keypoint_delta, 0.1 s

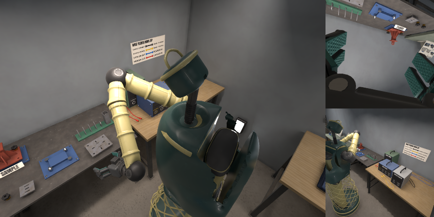R -293 768 459, -79 44 42, -51 -11 -85, 112. Base. Camera 1124, 1 64 77, 100 -1 0

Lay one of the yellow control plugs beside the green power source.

R500500499 B500500455
